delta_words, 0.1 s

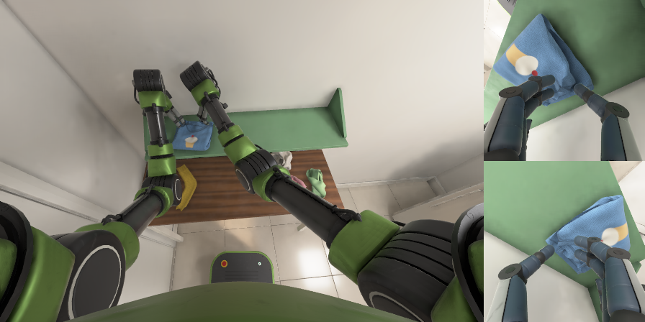R -140 570 569, -17 99 -1, -54 -10 -83, 29, tips 0 -24 145, 12 23 147, -12 22 146. L -280 578 557, 24 97 2, -68 15 72, 28, tips 0 23 146, 12 -22 147, -12 -23 146. Base. Camera 1830, 0 85 52, 100 0 0

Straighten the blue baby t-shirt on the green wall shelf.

R right 2 down 4 near 9 tipnear 2 cw 10 tipleft 2t500499500i500500501m500499500 L down 9 near 4 tipnear 2 ccw 9 tipright 4 open 1t500500500i500500500m500500500
